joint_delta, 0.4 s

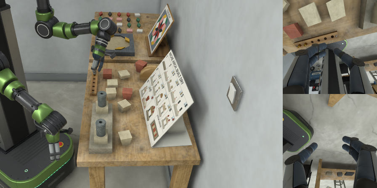R joints -4 23 49 18 -104 37, 517 -174 735, 0 -10 -99, 84 -54 6, 65, tips 0 -42 145, 12 40 146, -12 40 146. L joints 19 -5 113 45 -110 108, 395 249 905, -14 -8 -99, 32 -95 3, 18, tips 0 18 146, 12 -17 146, -12 -17 147. Torso joints 693. Base. Camera 1279 -694 1772, -42 66 -62, 82 57 7

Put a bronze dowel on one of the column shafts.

R500501498500501500501t500500500i500500500m500500500 L732361542450569305501t500500500i500500500m500500500 B500500500
